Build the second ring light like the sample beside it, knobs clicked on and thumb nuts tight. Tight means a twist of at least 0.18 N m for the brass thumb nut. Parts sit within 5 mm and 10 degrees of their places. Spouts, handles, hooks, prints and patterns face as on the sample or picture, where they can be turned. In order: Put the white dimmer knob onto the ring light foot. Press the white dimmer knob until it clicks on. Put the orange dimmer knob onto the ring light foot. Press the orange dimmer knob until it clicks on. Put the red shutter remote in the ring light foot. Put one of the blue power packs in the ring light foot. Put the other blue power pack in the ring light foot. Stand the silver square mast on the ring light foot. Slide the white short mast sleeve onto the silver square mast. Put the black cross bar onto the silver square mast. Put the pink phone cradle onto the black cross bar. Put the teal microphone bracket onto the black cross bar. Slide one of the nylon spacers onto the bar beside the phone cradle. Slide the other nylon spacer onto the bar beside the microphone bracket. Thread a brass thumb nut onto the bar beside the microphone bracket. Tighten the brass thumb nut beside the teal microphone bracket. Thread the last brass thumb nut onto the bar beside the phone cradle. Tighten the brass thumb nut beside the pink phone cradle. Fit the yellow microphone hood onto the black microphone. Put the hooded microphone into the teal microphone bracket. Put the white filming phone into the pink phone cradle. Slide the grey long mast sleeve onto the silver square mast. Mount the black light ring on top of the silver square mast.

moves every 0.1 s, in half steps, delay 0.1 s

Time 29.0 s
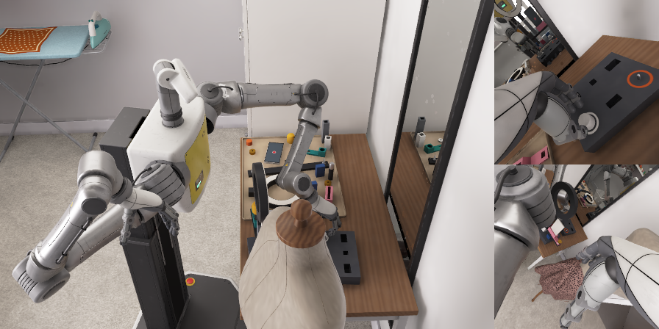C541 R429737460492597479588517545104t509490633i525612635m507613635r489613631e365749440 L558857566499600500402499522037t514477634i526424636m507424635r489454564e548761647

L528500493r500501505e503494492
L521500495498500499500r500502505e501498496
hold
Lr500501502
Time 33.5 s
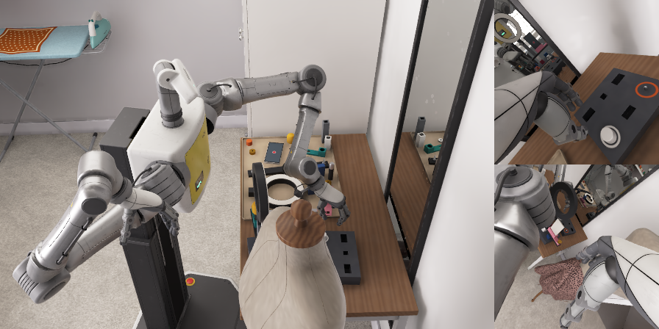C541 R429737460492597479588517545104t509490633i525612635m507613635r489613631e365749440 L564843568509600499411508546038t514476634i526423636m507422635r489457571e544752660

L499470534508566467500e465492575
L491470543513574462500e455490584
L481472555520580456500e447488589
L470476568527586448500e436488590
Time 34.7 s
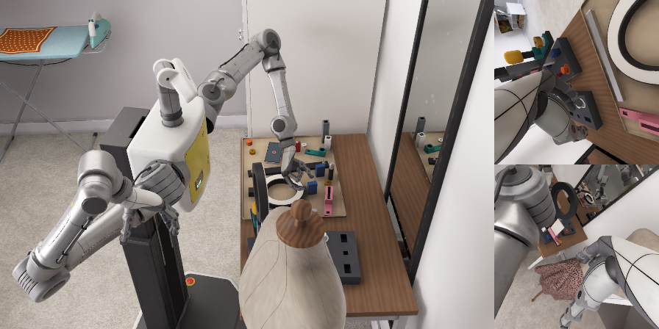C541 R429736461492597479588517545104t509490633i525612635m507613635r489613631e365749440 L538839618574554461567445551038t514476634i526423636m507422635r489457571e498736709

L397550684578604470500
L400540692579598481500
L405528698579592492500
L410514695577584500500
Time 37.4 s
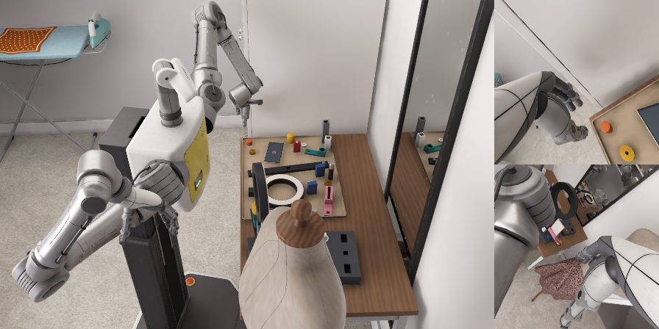C541 R428736461492597479588517545104t509490633i525612635m507613635r489613631e365749440 L484844722500600500501500400038t514476634i526423636m507422635r489457571e457717714

L503580499
L504588499
L511580498
L518564498
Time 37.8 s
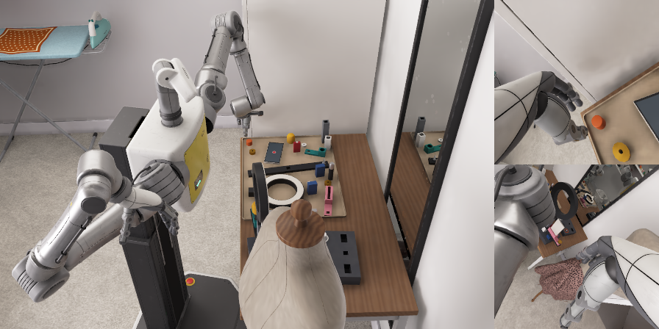C541 R429736461492597479588517545104t509490633i525612635m507613635r489613631e365749440 L485861722500600500501500400038t514476634i526423636m507422635r489457571e478731715

L513548498
L504538499
L500530500
L500522500
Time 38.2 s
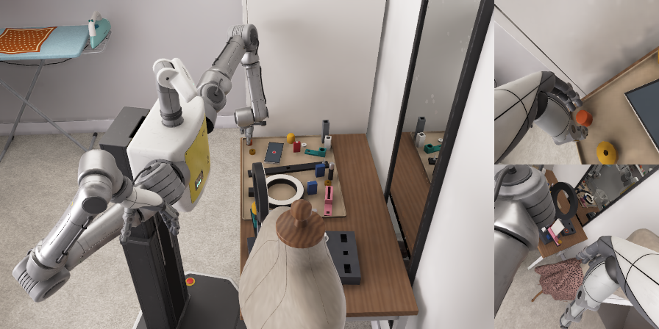C541 R429736461492597479588517545104t509490633i525612635m507613635r489613631e365749440 L487871721500600500501500400038t514476634i526423636m507422635r489457571e488740714

L501512498
hold
hold
hold
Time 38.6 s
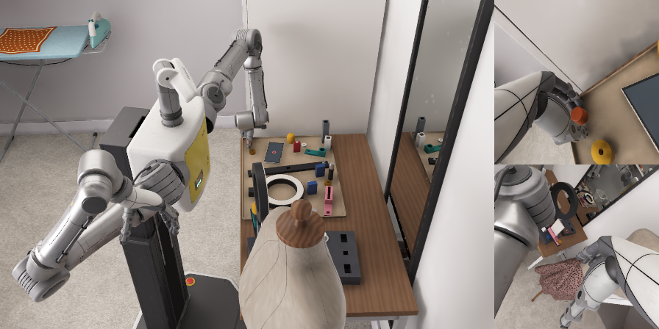C541 R429736461492597479588517545104t509490633i525612635m507613635r489613631e365749440 L487874721500600500501500400038t514476634i526423636m507422635r489457571e489742714

hold
R498500499 Lt500498500i500502500m500502500
Lt501495500i500506500m500505500
Lt501495500
Lt501495500i500506500m500505500
Lt501496500i500506500m500505500
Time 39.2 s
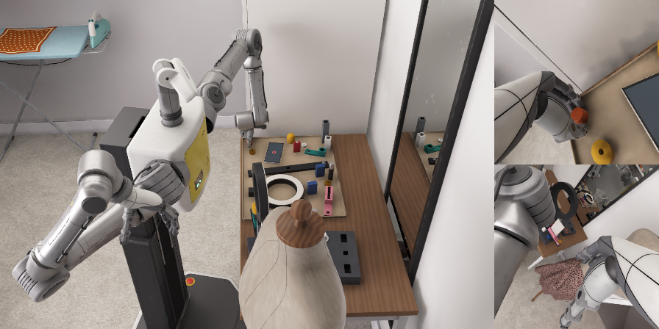C541 R429737461492597479588517545104t509490633i525612635m507613635r489613631e365749440 L487874721500600500501500400026t515471634i526429636m507428635r489457571e489742714

Lt501496500i500506500m500505500
Lt500501500i499501500m500505500
Lt500496499i499503499m500501499
Lt501487497i499506498m500503498r500500498
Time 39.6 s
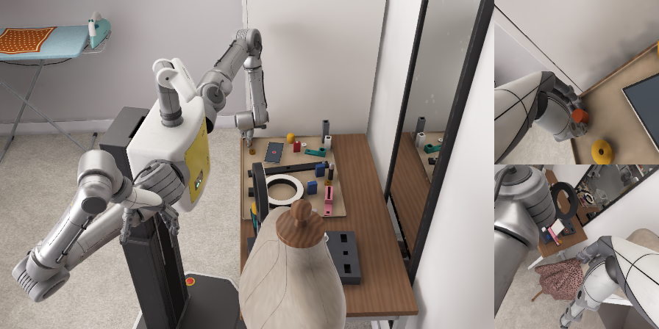C541 R429737461492597479588517545104t509490633i525612635m507613635r489613631e365749440 L487874721500600500501500400023t515471635i526432636m507432636r489457571e489741714

Lt502481495i499509497m500506497r500500497
L498496499t502483495r500500497
L498488499t501483495i498510497m499508497r500500497
L501476498t501483495r500500497
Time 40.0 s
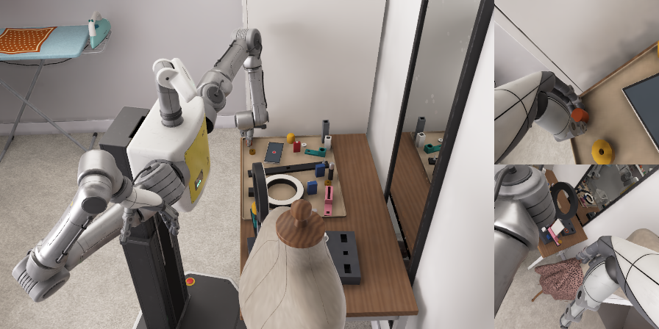C541 R429737461492597479588517545104t509490633i525612635m507613635r489613631e365749440 L487873721500600500501500400021t515469634i526432636m507431635r489457567e488741714

L505462487500494500500t501483495r500500497
L509454469500488500500t501482495r500499497
L519454441500480500500t501481494i498511497m500508497r500499497
L529456417500474500500t501481494r500499497
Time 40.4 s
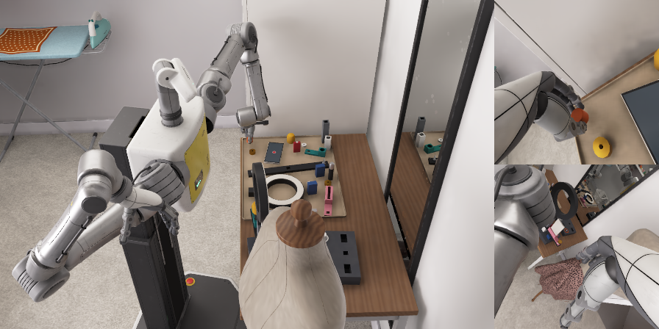C541 R428737461492597479588517545104t509490633i525612635m507613635r489613631e365749440 L489864715500600501509501400020t515469634i526432636m506432635r489456563e484734714

L535464402500470500500t501481494
L536470398498466499500t501481494r500499498
L537474396498464499500t501481494
L535476396500462500500t501481494r500498499
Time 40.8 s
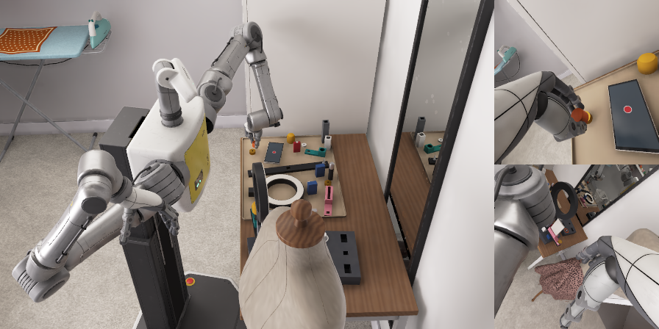C541 R429737461492597479588517545104t509490633i525612635m507613635r489613631e365749440 L497857694500600501532500405020t515468634i526432636m507432635r489455561e492737712

L535480396500460500500t501481494
L534484398497460501500t501482494
L533486401497460501500t501482494
L531488405498460499500t501482494e565524459
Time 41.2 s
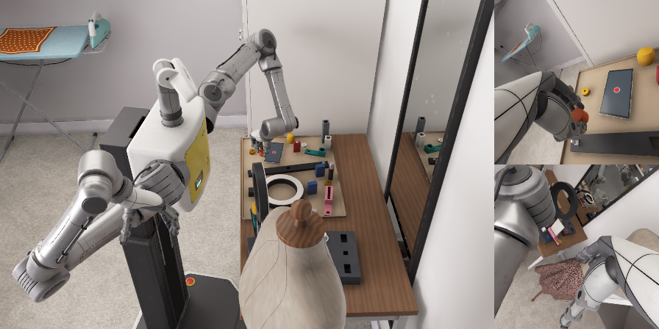C541 R429737461492597479588517545104t509490633i525612635m507613635r489613631e365749440 L504854673500600501558501418020t515469634i526432636m507432635r489453560e506743706

L531490407500460500500t501481495e563522459
L532492409500460500500t501481495
L529492411498460499500t500481495
L529494413498460499500t500481494
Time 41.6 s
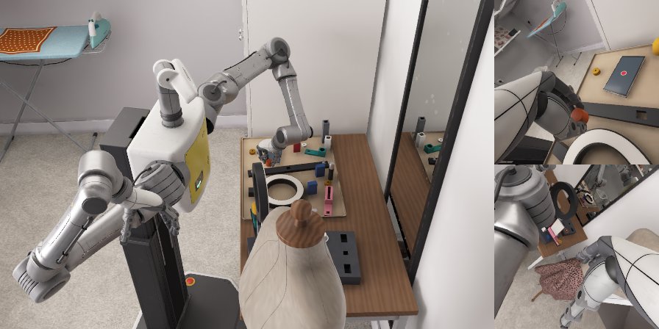C541 R429737460492597479588517545104t509490633i525612635m507613635r489613631e365749439 L511852654500600501579501438020t515469634i526432636m507432635r489453560e517748697

L529496413498460499500t500481494
L529498413498460499500t500481494
L529498413498460499500t500481494
L528498414498460499500t500481494
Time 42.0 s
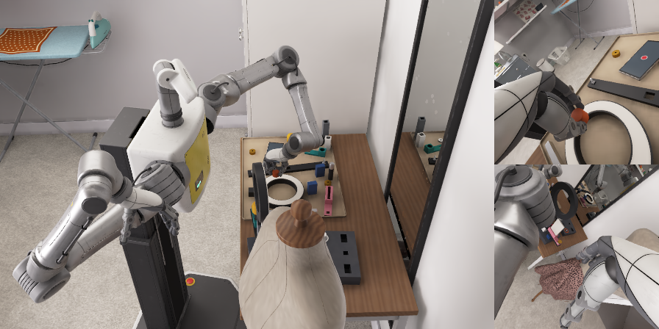C541 R429737461492597479588517545104t509490633i525612635m507613635r489613631e365749440 L517851636499600501593501463020t515469634i526432636m507432635r489453560e526754689

L528500414498460499500t500481494
L528500414498460499500t500481494
L527500416498460499500t500481494e529518459
L528500414498460499500t500481494e527518461
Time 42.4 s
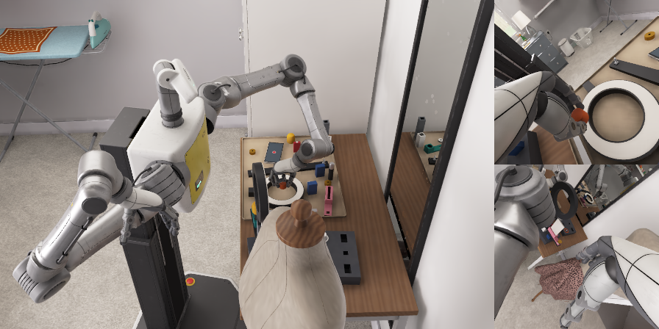C541 R429737460492597479588517545104t509490633i525612635m507613635r489613631e365749440 L523851618499600501600501491020t515469634i526432636m507432635r489453560e532758682

L529500413499460497500t500481494
L529502413499460497500t500481494
L529500413498460499500t500482494
L529500413498458499500t500482494
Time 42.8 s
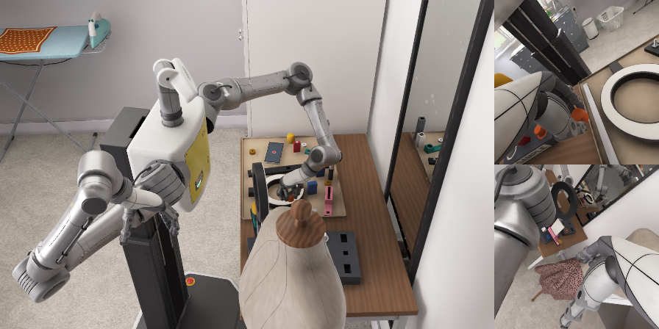C541 R429737460492597479588517545104t509490633i525612635m507613635r489613631e365749440 L529851600499600501598501519020t515469634i526432636m507432635r489453560e537763673

L529500411498458499500t499482494
L530500409499460497500t499481494
L531500407499460497500t499481494
L532500403499460497500t499482494
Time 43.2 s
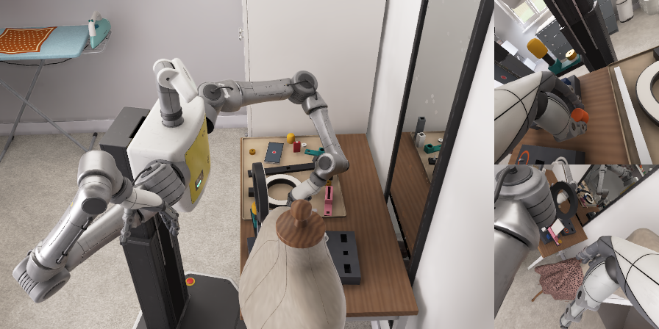C541 R429737460492597479588517545104t509490633i525612635m507613635r489613631e365749440 L536851581499600501589500546020t515469634i526432636m507432635r489453560e541767664

L533500401498460499500t499482494
L534500398498460499500t499482494
L535502396498460499500t499482494
L535502394499460497500t499482495
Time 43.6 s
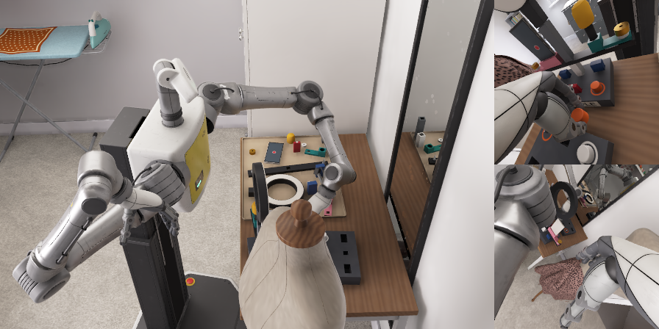C541 R429737460492597479588517545104t509490633i525612635m507613635r489613631e365749440 L543851560499600501572500569020t515469634i526432636m507432635r489453560e545771651

L535504394499462497500t499482495
L534508398497466497500t499482495
L530516409497472497500t499481495
L525522424499476497500t499481495
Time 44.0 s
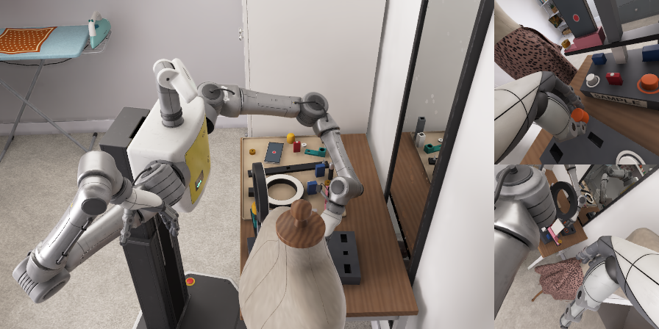C541 R429737460492597479588517545104t509490633i525612635m507613635r489613631e365749440 L551853539499600500554500584020t515469634i526432636m507432635r489453560e548773635

L515524450498484499500t499481494
L507522473498490499500t499481494
L503514492499494497500t499481494
L500504500t498481494
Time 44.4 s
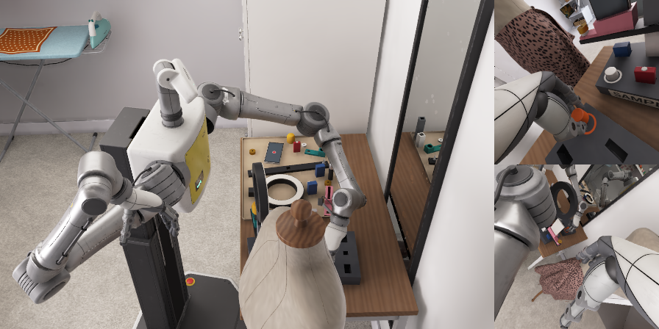C541 R429737460492597479588517545104t509490633i525612635m507613635r489613631e365749440 L554857531499600500546500589020t515469634i526432636m507432635r489453560e547777628

Lt498481494
Lt498481494
Lt498481494
Lt498481494
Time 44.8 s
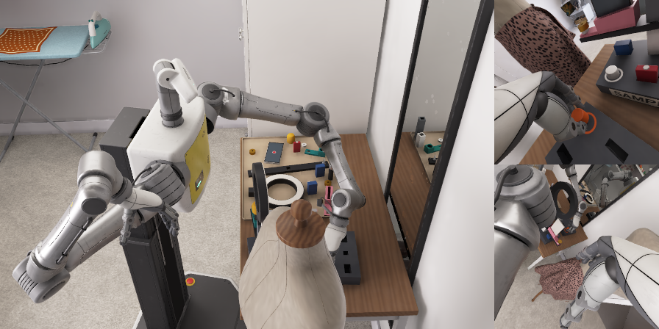C541 R429737460492597479588517545104t509490633i525612635m507613635r489613631e365749440 L553857531500600500546500589020t515469634i526432636m507432635r489453560e547776629

Lt498481494
L499498504t498481494
Lt498481494
Lt498481494
Lt498481494
Lt498481494
Lt498481494
L499500502t498481494
L499504502t497481494
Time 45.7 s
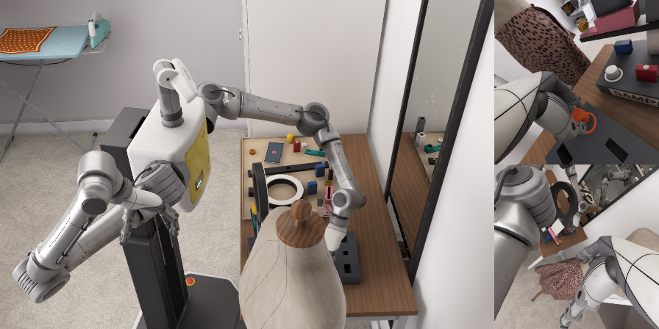C541 R429737460492597479588517545104t509490633i525612635m507613635r489613631e365749440 L554857531500600500546500589020t515469634i526432636m507432635r489453560e547777629

L500506500499500502500t497481494
L500506500t497481494
L502508501t497481494
L501510503t497481494
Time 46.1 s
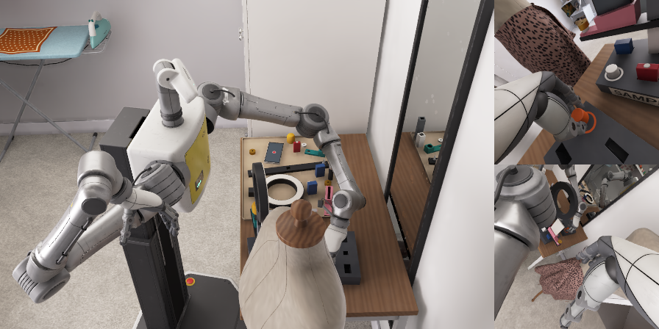C541 R429737460492597479588517545104t509490633i525612635m507613635r489613631e365749440 L554859531499600500546501589020t515469634i526432636m507432635r489453560e547778628

L499510502t497481494
L497510503t497481494
L497510503t497481494
L499508502t497481494
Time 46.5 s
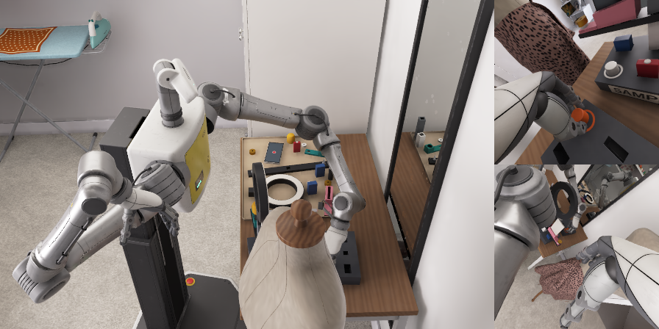C541 R429737460492597479588517545104t509490633i525612635m507613635r489613631e365749440 L554861531499600500546501589020t515469634i526432636m507432635r489453560e546780627

L499508502t497482494
L499506502t497482495m500507498
L499504502t497481495i499511497
L497502501t497481494
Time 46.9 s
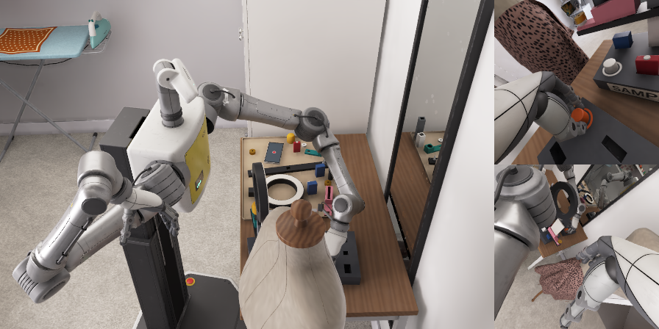C541 R429737460492597479588517545104t509490633i525612635m507613635r489613631e365749440 L554863531499600500546501589021t515469634i526432636m507432635r489453560e546781627

Lt497481494
Lt497481494i498510497
Lt497481494
Lt497481494
Lt498490498i499505499m500504499
L499500504500502500500t500501500i501500500m500501500
Li500499500m500499500
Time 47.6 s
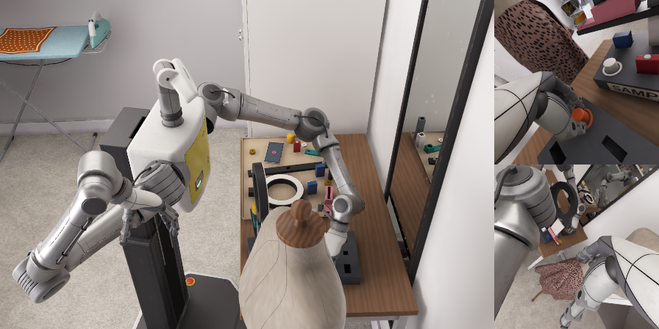C541 R429737460492597479588517545104t509490633i525612635m507613635r489613631e365749440 L554863531499600500546501589021t515470634i527432636m507432636r489453560e546781627

L499500504500500500500
L499494504t500500499i499499500m500499500
L497486501t500501500i500499500m500499500
L497476501t499505500i500495500m500495500
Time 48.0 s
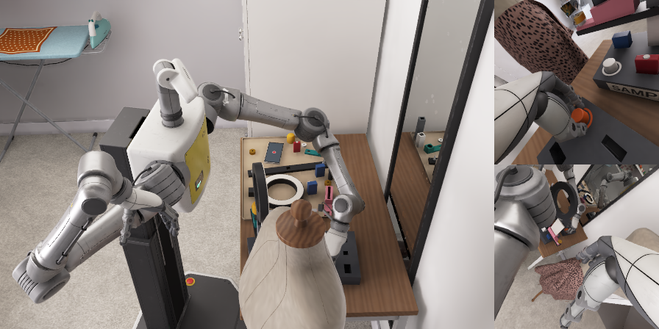C541 R429737460492597479588517545104t509490633i525612635m507613635r489613631e365749440 L554863531499600500546501589025t515471634i527431636m507430636r489453560e546781627

L496464499t499507500i500491499m500492499r500502505
L493468489t499504500i499493499m500494500
L485486476t500501500r500501506
L483498471501500498500t500499500r500501506
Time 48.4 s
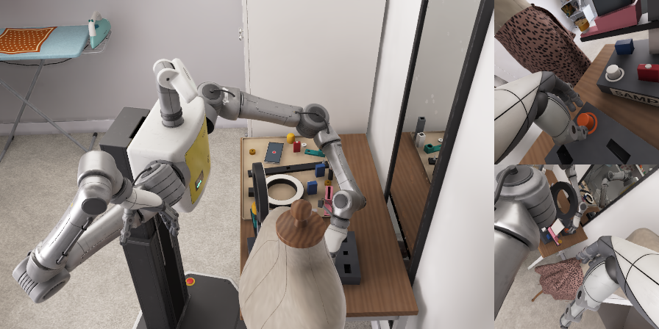C541 R429737460492597479588517545104t509490633i525612635m507613635r489613631e365749440 L553857529499600500546501589038t514477634i526423635m507423635r489455565e547777626

L487502476r500501505
L490500486r500501503
hold
Lr500500501
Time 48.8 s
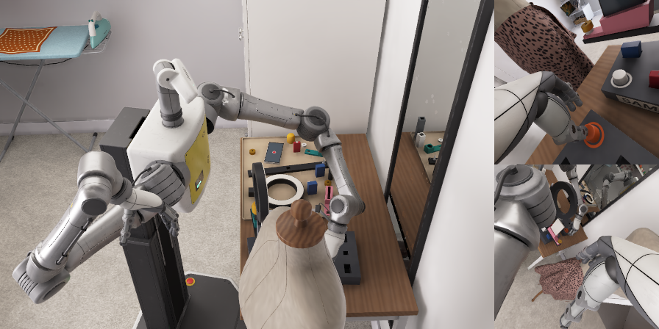C541 R429737460492597479588517545104t509490633i525612635m507613635r489613631e365749440 L551858524500600501546500589037t514476634i526422635m507422636r489456571e547777622

hold
hold
hold
L497502501
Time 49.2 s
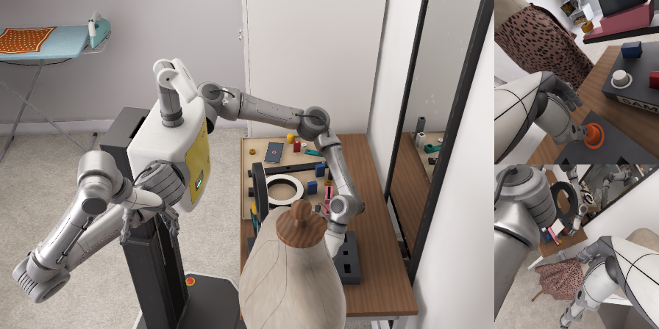C541 R429737460492597479588517545104t509490633i525612635m507613635r489613631e365749440 L551858524500600500546500589037t514476634i526422635m507422636r489456571e547777623

L499504502
L499504504
L499504504
L497508503
L497512501
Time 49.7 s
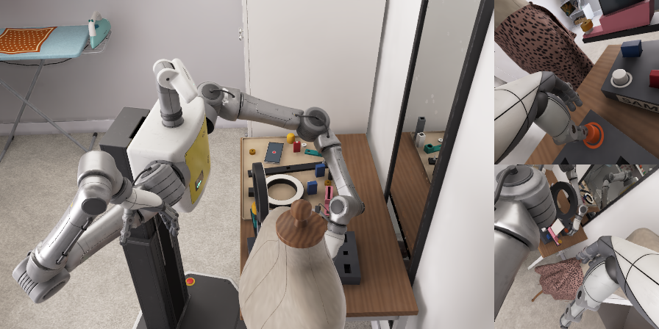C541 R429737460492597479588517545104t509490633i525612635m507613635r489613631e365749440 L551859525500600500546500589037t514476634i526422635m507422636r489456571e547778622

L497516503
L499520504
L499524504
L499530504
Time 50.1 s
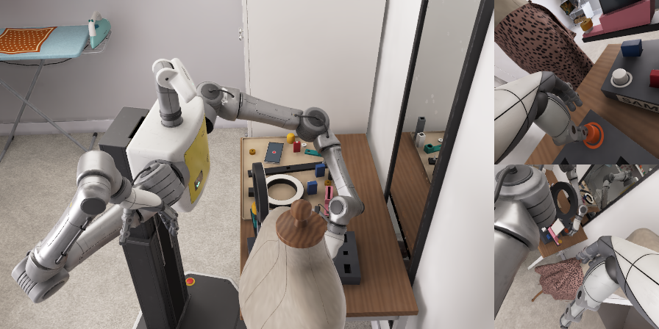C541 R428737460492597479588517545104t509490633i525612635m507613635r489613631e365749440 L551859524501600501546499589038t514477634i526422635m507422636r489456571e547777621

L498534506497500501500
L499498502497500501500t500499501
hold
hold
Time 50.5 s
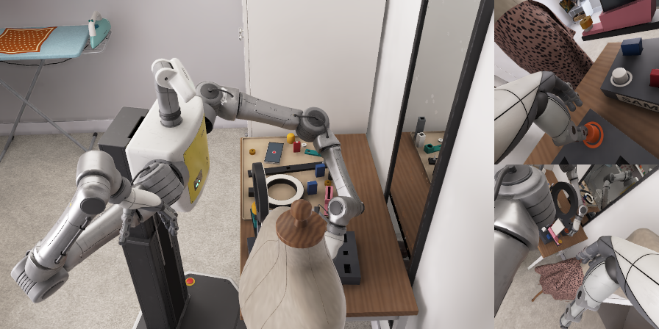C541 R429737460492597479588517545104t509490633i525612635m507613635r489613631e365749440 L551859524501600502546497589037t514476634i526422635m507422636r489456571e547777621

hold
L496500505
hold
L495494507
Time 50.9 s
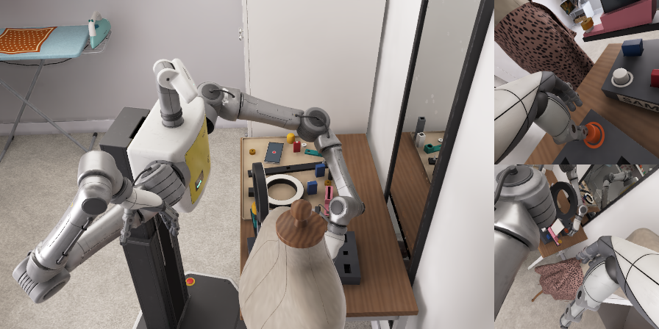C541 R429737460492597479588517545104t509490633i525612635m507613635r489613631e365749440 L551859524501600501546499589037t514476634i526422635m507422636r489456571e547777622

L494486511
L491474525497506501500
L483466547500514500500
L475466572500522500500
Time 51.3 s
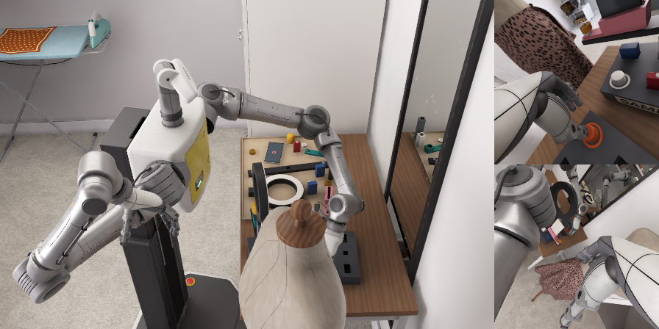C541 R429737460492597479588517545104t509490633i525612635m507613635r489613631e365749440 L550856528500600500549500587037t514476634i526422635m507422636r489456571e548774627

L470474591500528500500
L466484602499534502500t501496500i500503500m500504500
L465490606501536503500i500504500
L463494606502538501500i500501500m500501499
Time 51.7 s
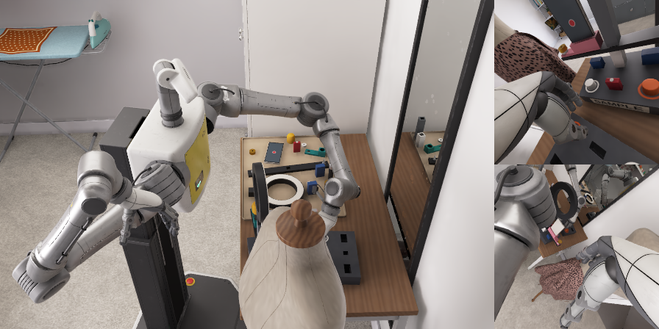C541 R429737460492597479588517545104t509490633i525612635m507613635r489613631e365749440 L543851546501600499566500575033t515474634i526424635m507425636r489456571e547771643

L466496602502540501500t501492498i499503499m499504498r500500499
L470498597501540503500t500499500i500499500m500501500r500501500
L472500596501540503500t500495499i500502500m500503500r500500499
L476500593502540501500t500491498i500505499m500504499r500500497
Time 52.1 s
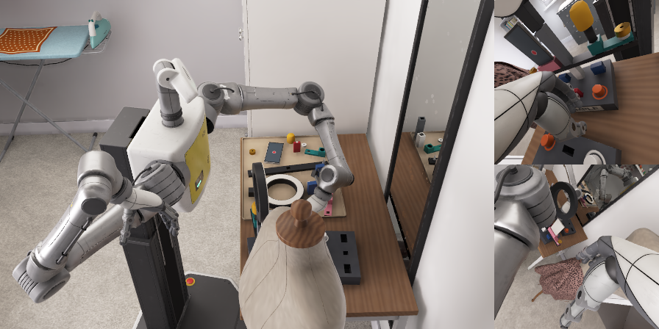C541 R429737460492597479588517545104t509490633i525612635m507613635r489613631e365750440 L537850567501600499584500554026t515469634i525426635m507427635r489457571e544769656

L478500592502538501500t499503500i500501500m500499500r500500501
L479500590502538501500i500499501
L481498589502540501500m500497501r500500502
L484498588502540501500
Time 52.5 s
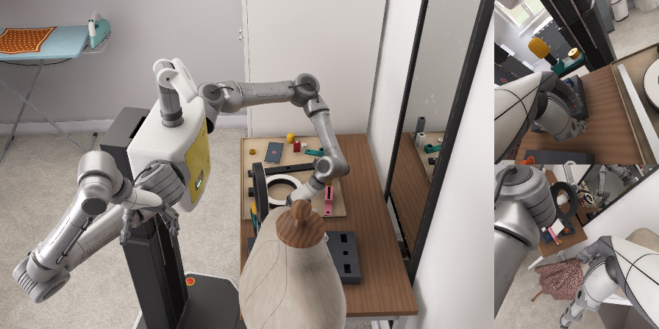C541 R429737460492597479588517545104t509490633i525612635m507613635r489613631e365750440 L532850586501600499596499529027t515470634i525427635m507427635r489457571e540766666

L486500586502540501500
L488500587502540501500
L489498585502540501500
L491498584502540501500
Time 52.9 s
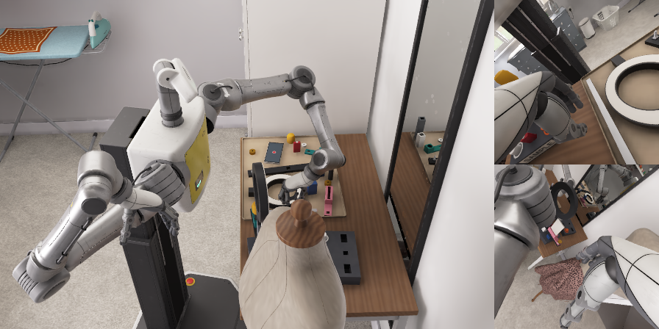C541 R429737460492597479588517545104t509490633i525612635m507613635r489613631e365749440 L530850603501600499600499500029t515472634i525427636m507427635r489457571e537762674

L491500584502540501500
L493500585502538501500
L495500585502538501500e484470528
L497498586502540501500e481472529
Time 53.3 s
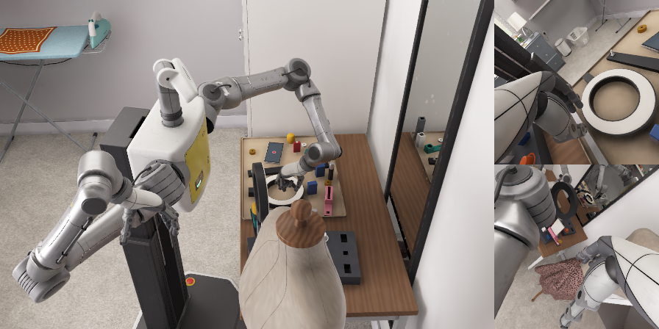C541 R429737460492597479588517545104t509490633i525612635m507613635r489613631e365749440 L528850621500600499596499473029t515472634i525427636m507427635r489457571e533757681

L499498587503540499500e479472531
L500498585503540499500
L501498587502540501500
L503498588502540501500
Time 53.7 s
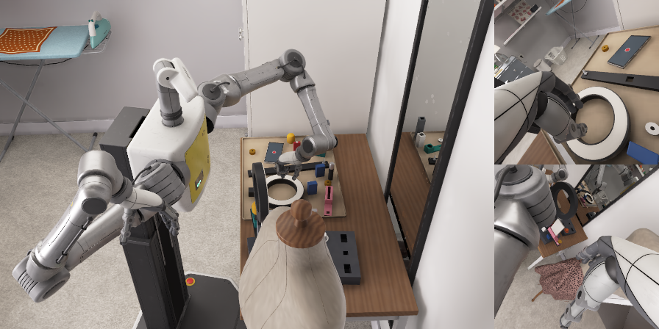C541 R429737461492597479588517545104t509490633i525612635m507613635r489613631e365749440 L528850638500600499584499446029t515472634i525427636m507427635r489457571e527751688

L507498589503538499500
L508498590501538498500
L510498593500540500500
L511498595502540501500
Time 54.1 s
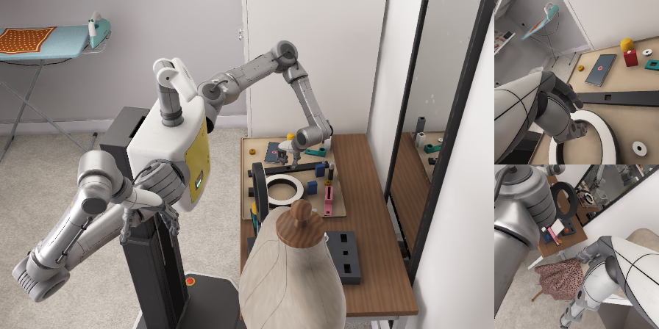C541 R429737461492597479588517545104t509490633i525612635m507613635r489613631e365749440 L530850657500600498566499425029t515472634i525427636m507427635r489457571e519745696

L512496598503538499500
L515498601501538498500
L518498604501540498500e451468529
L520500607503538499500
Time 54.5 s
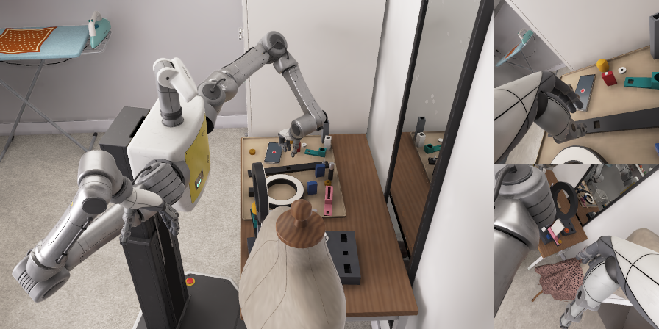C541 R429737461492597479588517545104t509490633i525612635m507613635r489613631e365749440 L533850677499600498543499410029t515472634i525427636m507427635r489457571e508739703

L521502607503536499500
L519508602501532498500
L517516591501528498500
L512520568501522498500
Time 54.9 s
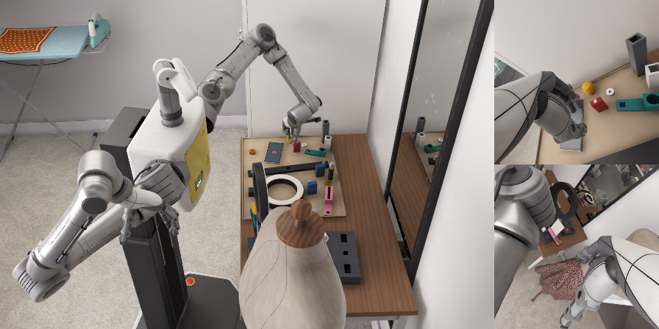C541 R429737461492597479588517545104t509490633i525612635m507613635r489613631e365749440 L537851699499600498519499402029t515472634i525427636m507427635r489457571e499735708

L507520541501514498500
L504514518
L501506504503502499500
hold
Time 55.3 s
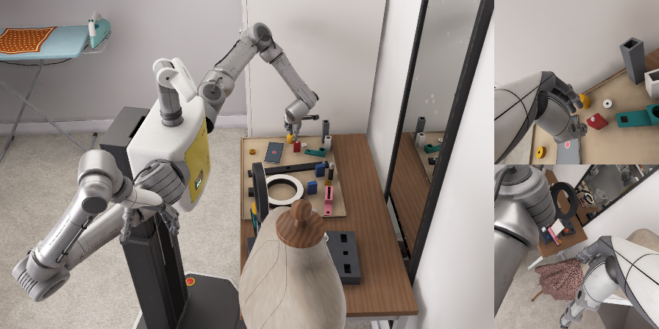C541 R429737461492597479588517545104t509490633i525612635m507613635r489613631e365749440 L539855706499600499511499401029t515472634i525427636m507427635r489457571e498736709

hold
hold
hold
hold
L498500499
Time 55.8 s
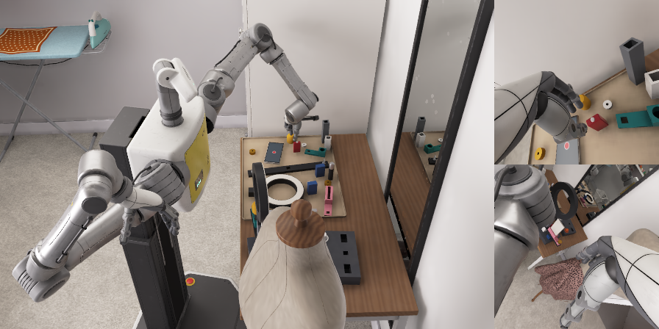C541 R429737461492597479588517545104t509490633i525612635m507613635r489613631e365749440 L539855707499600499510500401029t515472634i525427636m507427635r489457571e499737709

hold
hold
L498498499
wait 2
L503504499
L507510498
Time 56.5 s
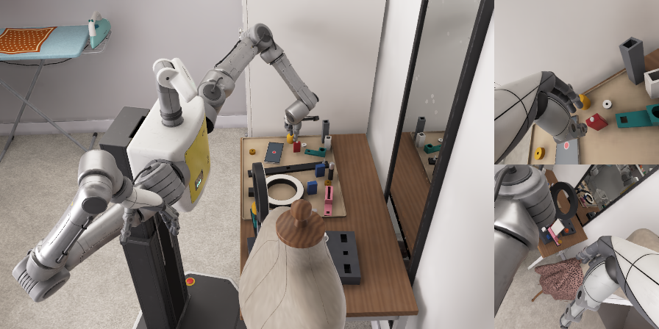C541 R429737461492597479588517545104t509490633i525612635m507613635r489613631e365749440 L539856706499600499510500401029t515472634i525427636m507427635r489457571e499737709

L511520498
L514528496
L510534497501500498500
L503532497
